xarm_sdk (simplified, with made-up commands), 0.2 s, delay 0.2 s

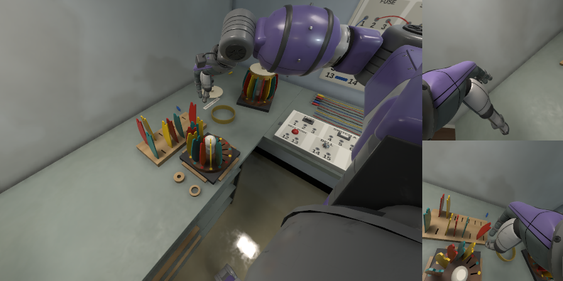R 467 -320 258, 4 8 -100, 98 -20 2, 2, tips 15 34 124, 16 60 125, 7 43 73, -10 41 66. L 448 270 412, 0 0 -100, -100 0 0, 96, tips 15 12 123, 21 -106 124, 4 -106 125, -13 -107 122. Base. Head -41 49. Camera 113 -51 559, 49 -42 -76, -65 -76 0
right.set_servo_cartesian([467.1, -319.7, 257.8, 178.8, -4.9, 78.8])
right.set_gripper_position(22)
right.move_thumb(15.1, 33.8, 124.4)
right.move_index(15.6, 59.9, 125.4)
right.move_middle(6.5, 42.8, 73.2)
right.move_ring(-9.9, 40.6, 65.9)
left.set_servo_cartesian([447.7, 270.5, 412.5, -179.9, 0.0, -90.1])
left.set_gripper_position(850)
left.move_thumb(15.1, 12.0, 123.1)
left.move_index(21.1, -105.7, 124.2)
left.move_middle(4.0, -106.2, 125.3)
left.move_ring(-12.5, -106.9, 121.5)
base.move(0.0, 0.0, 0.0)
head.move(-40.7, 49.4)

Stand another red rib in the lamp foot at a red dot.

right.set_servo_cartesian([520.6, -334.2, 256.1, 180.2, -2.2, 44.8])
right.set_gripper_position(23)
right.move_thumb(14.8, 34.4, 124.7)
right.move_index(15.3, 59.8, 125.3)
right.move_middle(6.5, 43.8, 74.3)
right.move_ring(-9.9, 40.6, 65.4)
left.set_servo_cartesian([447.8, 270.6, 411.9, -179.9, 0.0, -90.1])
base.move(-0.1, -0.2, 0.0)
